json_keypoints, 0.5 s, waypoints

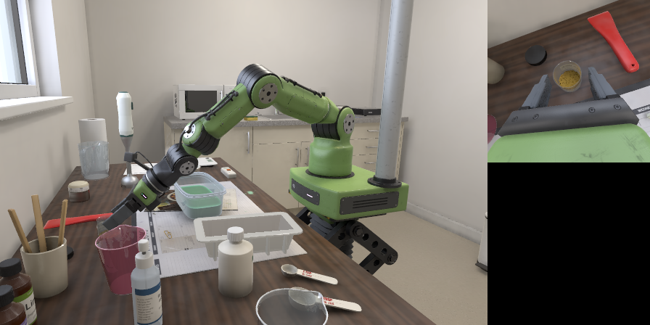R 662 43 53, 75 -14 -64, -18 -98 1, 72. Camera 602 873 367, -31 -93 -22, -95 32 1
{"arm": {"points": [571.9, 59.6, 130.4, 670.5, 88.0, 53.0, 654.0, -2.5, 53.4]}}

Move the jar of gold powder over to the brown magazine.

{"arm": {"points": [587.5, 56.9, 114.1, 685.8, 84.1, 36.8, 669.8, -3.4, 36.8]}}
